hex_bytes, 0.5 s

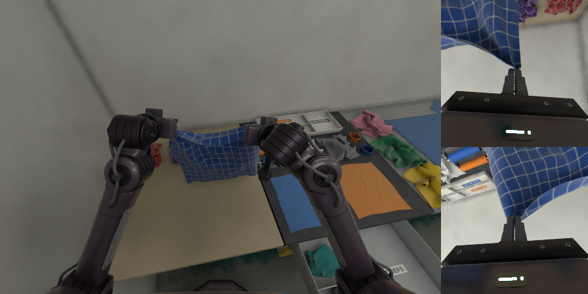R 109 378 399, -5 58 81, -100 -10 1, 2. L -168 376 426, 2 59 81, -100 -6 7, 2. Base. Head 0 49. Camera 1565, 0 75 66, 100 0 0

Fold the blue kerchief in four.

9CE7E370997F81F9ADF8B7256F2A0989284EA67F95800800800800800
